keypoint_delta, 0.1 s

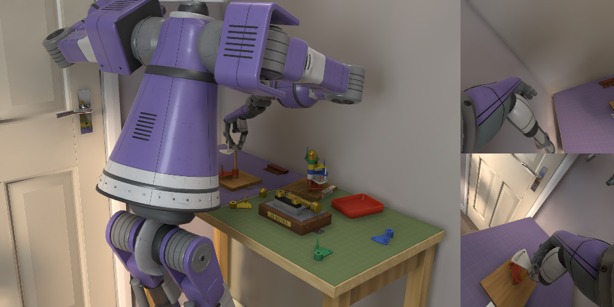R 20 491 1569, -1 100 5, -83 -4 56, 14, tips 15 30 125, 24 59 126, 6 60 126, -10 41 60. L -205 242 1741, 0 100 0, -55 0 -83, 96, tips 15 12 123, 21 -106 124, 4 -106 125, -13 -107 122. Base. Camera 1420, 0 32 95, 100 -1 0

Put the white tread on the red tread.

R501502498487500512509500497t501507498i499497499m500497499r500500500 L500500500 B500500500
